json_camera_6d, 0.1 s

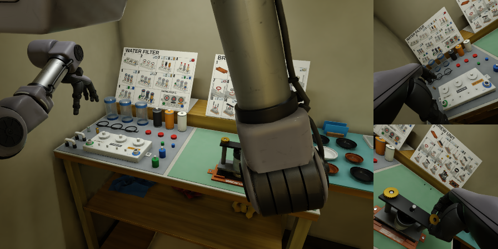R 243 64 766, -1 89 46, 35 -43 83, 20, tips 15 30 124, 22 65 125, 5 65 125, -12 42 57, -27 39 52. L -356 -70 839, -1 88 47, -18 46 -87, 96, tips 15 12 123, 26 -105 124, 5 -106 125, -16 -106 122, -40 -102 103. Base. Camera 569, 1 -88 -47
{"right": {"position": [0.243, 0.064, 0.766], "rotation": [-0.936, -0.176, 0.306, 0.353, -0.430, 0.831], "gripper": 0.020, "thumb": [0.015, 0.030, 0.124], "index": [0.022, 0.065, 0.125], "middle": [0.005, 0.065, 0.125], "ring": [-0.012, 0.042, 0.057], "little": [-0.027, 0.039, 0.052]}, "left": {"position": [-0.356, -0.070, 0.839], "rotation": [0.984, 0.089, -0.152, -0.176, 0.459, -0.871], "gripper": 0.096, "thumb": [0.015, 0.012, 0.123], "index": [0.026, -0.105, 0.124], "middle": [0.005, -0.106, 0.125], "ring": [-0.016, -0.106, 0.122], "little": [-0.040, -0.102, 0.103]}, "base": [0.000, 0.000, 0.000]}

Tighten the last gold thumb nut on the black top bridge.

{"right": {"position": [0.242, 0.064, 0.766], "rotation": [-0.677, -0.345, 0.650, 0.736, -0.309, 0.602], "gripper": 0.005, "thumb": [0.016, 0.039, 0.121], "index": [0.022, 0.059, 0.123], "middle": [0.005, 0.060, 0.123], "ring": [-0.012, 0.042, 0.056], "little": [-0.027, 0.040, 0.051]}, "left": {"position": [-0.356, -0.070, 0.839], "rotation": [0.984, 0.089, -0.152, -0.176, 0.459, -0.871], "gripper": 0.096, "thumb": [0.015, 0.012, 0.123], "index": [0.026, -0.105, 0.124], "middle": [0.005, -0.106, 0.125], "ring": [-0.016, -0.106, 0.122], "little": [-0.040, -0.102, 0.103]}, "base": [0.000, 0.000, 0.000]}
